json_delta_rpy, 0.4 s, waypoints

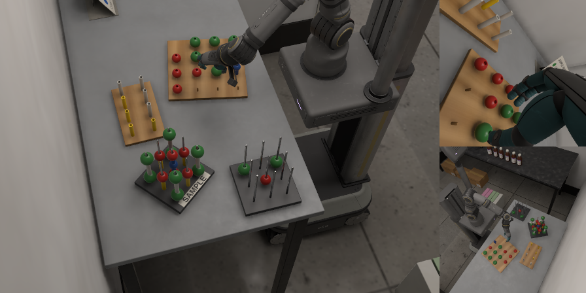R 418 -23 140, -22 -29 -93, 81 -59 -1, 47, tips 12 9 104, 17 70 106, 3 69 105. Base. Camera 718 1083 1484, -15 -52 -84, -96 27 1

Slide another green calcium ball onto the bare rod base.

{"arm": {"position": {"x": 22.0, "y": -128.5, "z": -50.5}, "rotation": {"roll": -9.7, "pitch": 6.2, "yaw": -28.8}, "thumb": {"thumb_x": 0.1, "thumb_y": -0.2, "thumb_z": 0.0}, "index": {"index_x": 0.0, "index_y": 0.2, "index_z": 0.0}, "middle": {"middle_x": 0.0, "middle_y": 0.1, "middle_z": 0.0}}, "base": {"forward": 0.0, "left": 0.2, "turn_left": 0.0}}
